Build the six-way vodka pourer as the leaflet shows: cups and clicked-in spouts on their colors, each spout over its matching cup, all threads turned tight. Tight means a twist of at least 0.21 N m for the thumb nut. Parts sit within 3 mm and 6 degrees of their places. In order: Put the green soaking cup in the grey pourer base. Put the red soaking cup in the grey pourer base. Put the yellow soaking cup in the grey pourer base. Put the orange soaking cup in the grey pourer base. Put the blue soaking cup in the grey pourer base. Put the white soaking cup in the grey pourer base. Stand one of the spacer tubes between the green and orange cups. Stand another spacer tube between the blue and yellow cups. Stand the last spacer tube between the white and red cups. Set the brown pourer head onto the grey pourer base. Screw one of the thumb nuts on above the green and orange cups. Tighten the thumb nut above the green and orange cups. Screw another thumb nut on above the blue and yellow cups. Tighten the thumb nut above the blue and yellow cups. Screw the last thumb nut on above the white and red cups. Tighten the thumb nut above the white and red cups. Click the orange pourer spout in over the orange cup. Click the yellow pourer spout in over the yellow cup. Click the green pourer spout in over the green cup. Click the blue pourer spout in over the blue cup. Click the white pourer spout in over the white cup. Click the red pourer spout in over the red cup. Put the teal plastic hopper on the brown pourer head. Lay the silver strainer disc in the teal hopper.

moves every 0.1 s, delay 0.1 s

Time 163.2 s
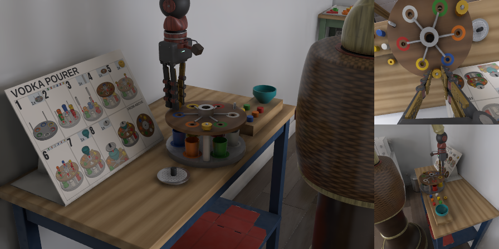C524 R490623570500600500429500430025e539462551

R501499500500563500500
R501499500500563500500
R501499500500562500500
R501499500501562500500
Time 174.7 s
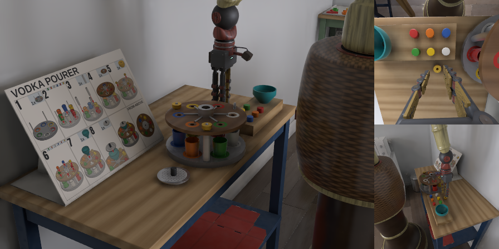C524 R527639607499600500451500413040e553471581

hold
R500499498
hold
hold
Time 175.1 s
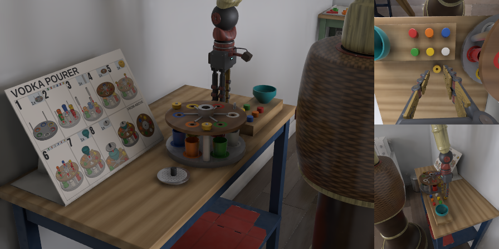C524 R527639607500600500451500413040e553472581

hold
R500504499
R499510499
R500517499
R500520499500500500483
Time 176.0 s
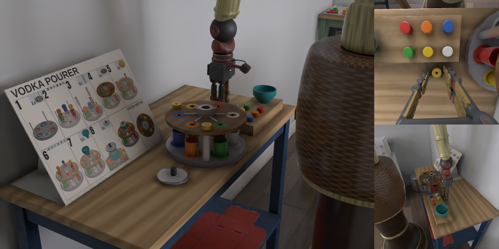C524 R526649607500600500451500413036e550480584

hold
hold
hold
hold
R500498499500500500496
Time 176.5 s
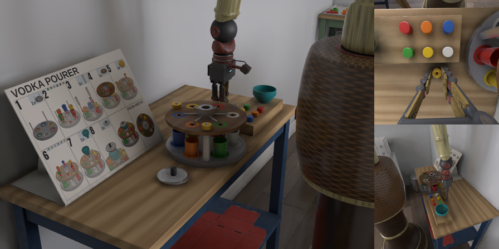C524 R526649607500600500451500413026e550480584

hold
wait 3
R501498499
R501497499
hold
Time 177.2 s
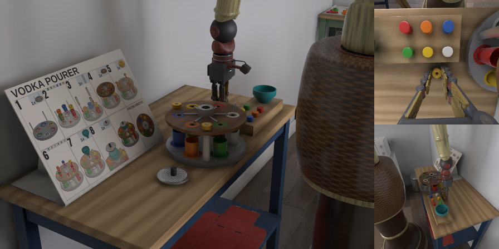C524 R526649607500600500451499413025e550480584

hold
hold
R501492499
R501483499
R500469499
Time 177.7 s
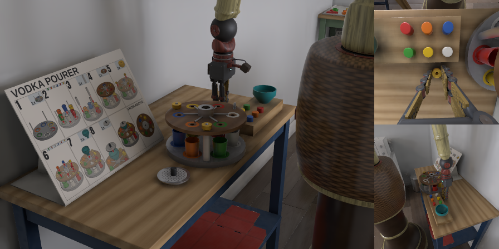C524 R526646607500600500451500413025e551477583

R501461498500496500500
R501459496500477500500
R502463492500456500500
R502467486500445500500
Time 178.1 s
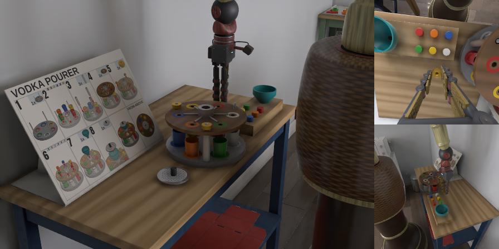C524 R527633606499600500470500404025e555468579

R503469482500443500500
R504473477499443500500
R505476473499442500500
R505479471500442500500
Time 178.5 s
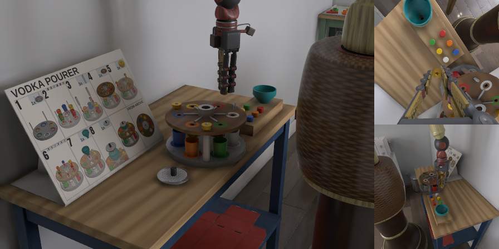C524 R528620597500600499558500418025e560455569

R505481469500443500500
R506485468499443500500
R506487467499443500500
R506490467499443500500
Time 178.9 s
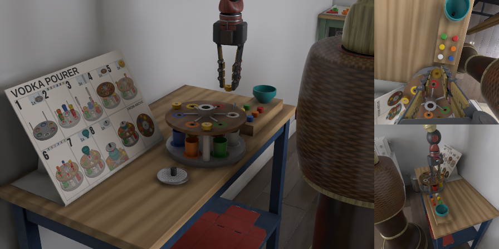C524 R530614584500600500599500487025e563448559

R506492467500443500500
R507497467499445500500
R506502470499449500500
R504507481499464500500
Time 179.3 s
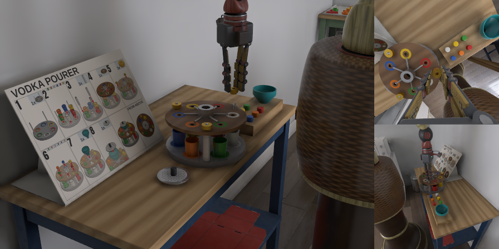C524 R532612572501600500585499553025e564445553

R503510492499481500500
R502507499
R502502501500498500500
hold
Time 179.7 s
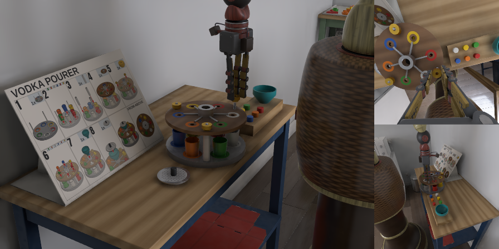C524 R533616568501600500568500573025e561448552

hold
R501501500
R500505501
R500508501
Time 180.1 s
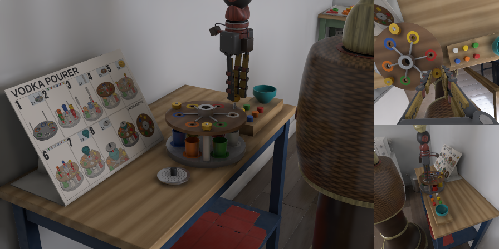C524 R533617568501600500568499573025e561448552

R500508501
R501507500
R501505500
R501502500
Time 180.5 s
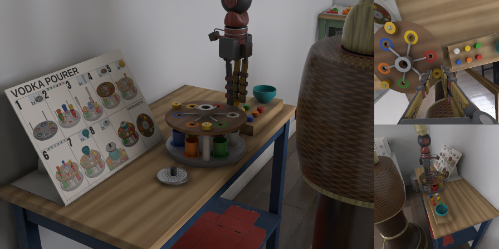C524 R532621569501600500568499573026e558451554

hold
hold
R500498500500524501500
R500498501500548501500
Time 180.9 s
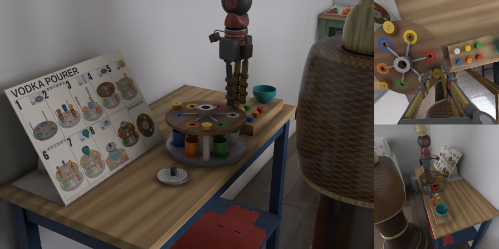C524 R533621569501600500576499565025e558451554

R500498501500561500500
R500498501501563500500
R500498500501563500500
R500498500500563500500
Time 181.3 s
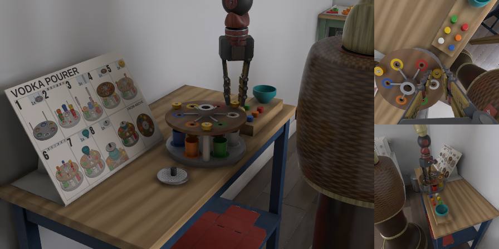C524 R533621569500600500600500495025e558451554

R500498500500563500500
R500498500500563500500
R500498500501563500500
R500498500500563500500
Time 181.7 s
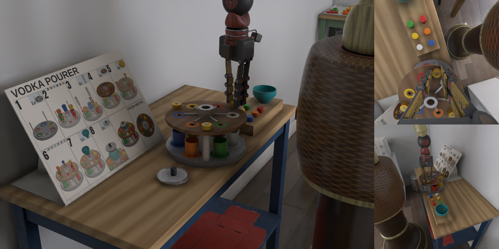C524 R533621569500600499559499419025e557451555

R500498500500563500500
R500498500501564501500
R500498500501563500500
R500498500500563500500
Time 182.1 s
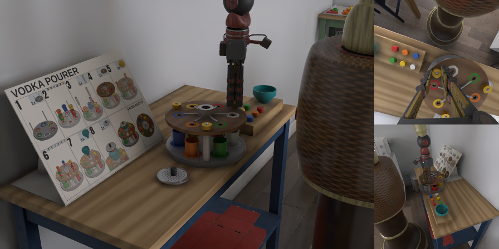C524 R533621569500600500473500404025e557451555

R500498500500563501500
R500498500501563501500
R500498500501563500500
R500498500500563500500
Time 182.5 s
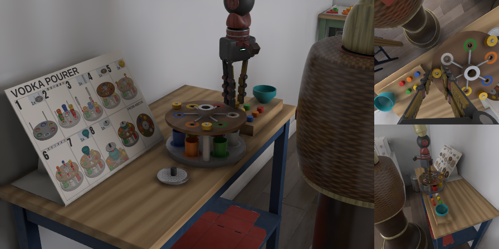C524 R533621569500600500404500471025e556451555

R500499500500563500500
R500499500501563500500
R500499500501563500500
R500499500501563500500
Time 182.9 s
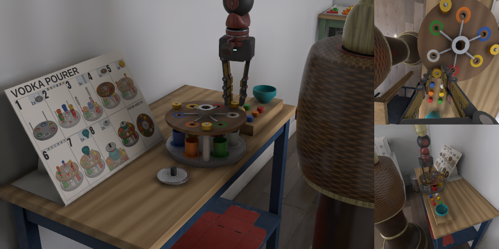C524 R533621569501600501418500557025e556451555

R500499500500563501500
R500499501501562501510
R500499501501562500508
R500499501501559500500
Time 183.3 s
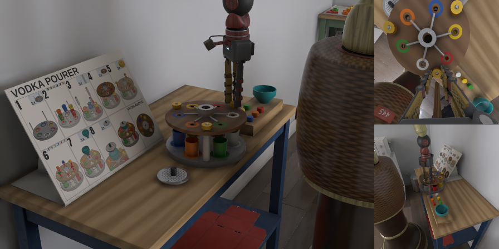C524 R533621569501600500492500600025e556451555

R500499501500539500500
R501498500500513500500
R502498500500479500500
R502498499500453501500
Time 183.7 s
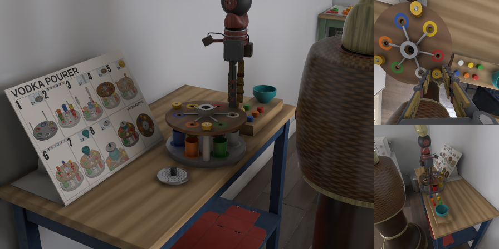C524 R532621569501600500523500597034e557452555

R502499499500440501500
R501499500500437500500
R501499500500437500500
R501499501499437500500
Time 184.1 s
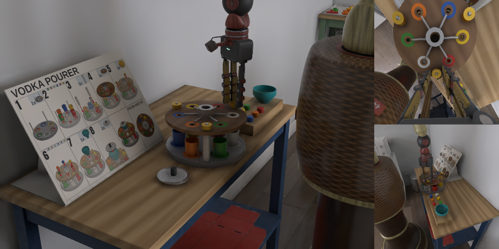C524 R532621569500600501442499582034e556451554

R502499500499437500500
R502498500500437500500
R501498501500437501500
R501498501500437500500
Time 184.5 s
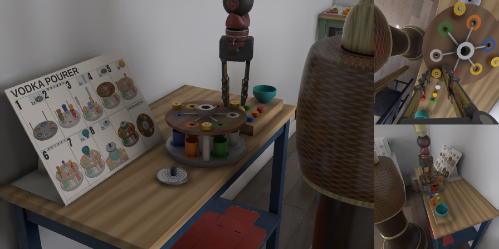C524 R533621569500600501400500506034e556451555

R502499500499437500500
R501499500499437500500
R501499500500436500500
R500498501500436500500
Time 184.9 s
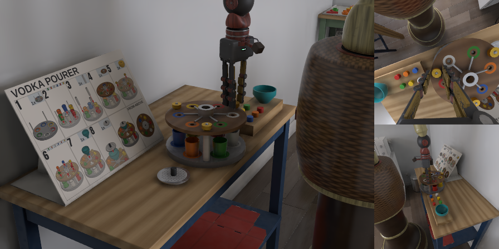C524 R533621569500600500442500419034e555451556

R501499500500437500500
R501499500499438501500
R501499500499437501500
R501498500500437500500
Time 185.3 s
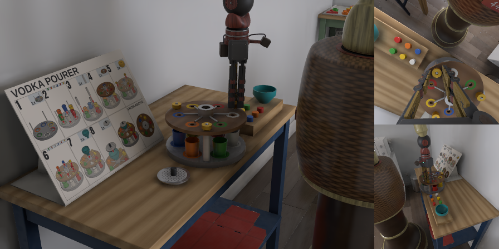C524 R532621569499600499527499404034e556451556

R501499500500437500500
R500499499500437500500
R500498500500437501500
R501498500500437501500
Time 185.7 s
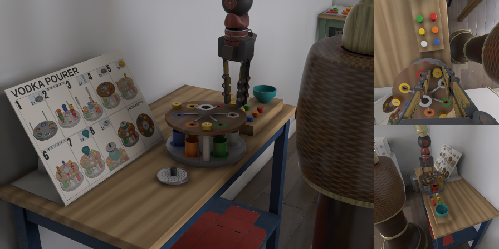C524 R532622569500600499587499451034e556451556

R502498500500437500500
R502499499500437500489
R501499499499437500500
R501499500499442500500
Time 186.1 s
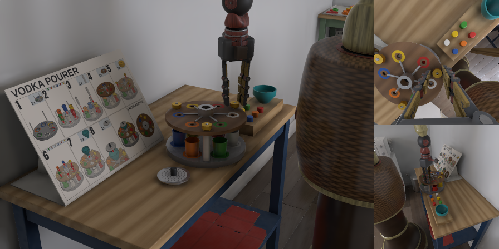C524 R532621569501600500588500548033e556451555

R501499500500462500500
hold
hold
hold
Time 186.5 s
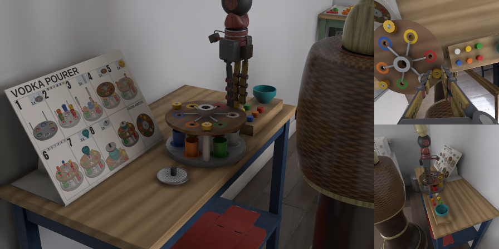C524 R533621569501600500567499574026e556451555

R501498500500500500496
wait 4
R501498501
hold
hold
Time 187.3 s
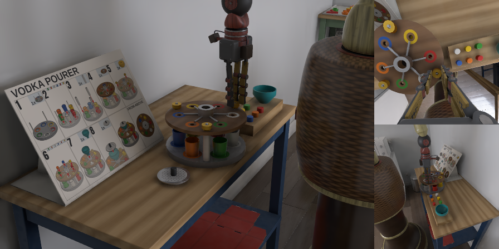C524 R533621569501600500567499574025e556451555

R501498501500525501500
R501498501500550501500
R501499501501562500500
R501499501501563499500
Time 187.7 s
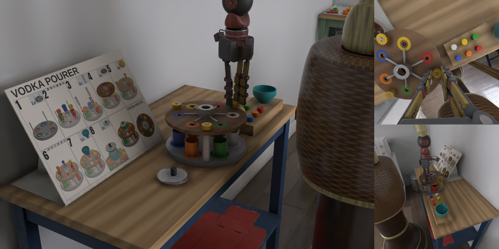C524 R533621569500600499588500548025e556451555

R501499501500563500500
R501499501500563500500
R501499501500563500500
R501499501501562500500
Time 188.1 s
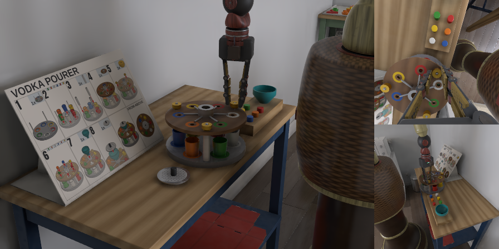C524 R533621569500600499588500452025e556451556

R500498501500562500500
R500498501500563500500
R500498501500563500500
R500498501501563500500
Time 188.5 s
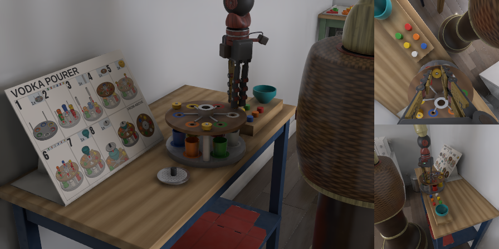C524 R533622569500600499528499404025e555451557

R500498501501563500500
R500499501500563500500
R500499501500562500500
R500499501501562500500
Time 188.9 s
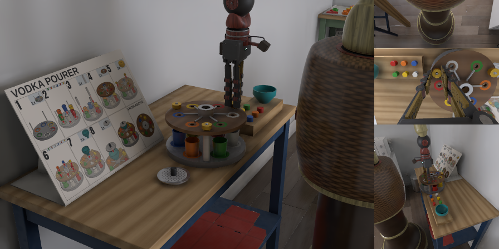C524 R533622569500600500443500418025e554450557

R500499501501563500500
R500499501501563500500
R500499501501563501500
R500499501501563500500
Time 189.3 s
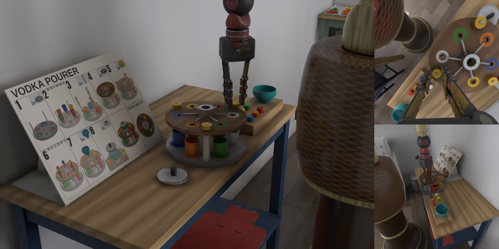C524 R533622569500600500400500493025e553450557

R500499502501563500500
R500499502501562500500
R500498502501562501500
R500499502501563501510
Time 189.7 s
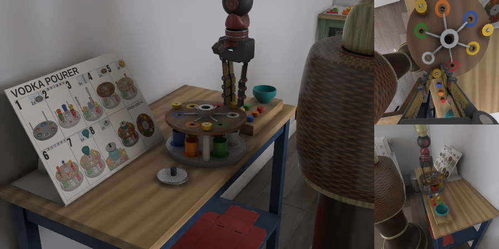C524 R533622569501600500440500580025e554451556

R500499502501563500508
R500499502501559500500
R501498502501539500500
R502498501500513500500
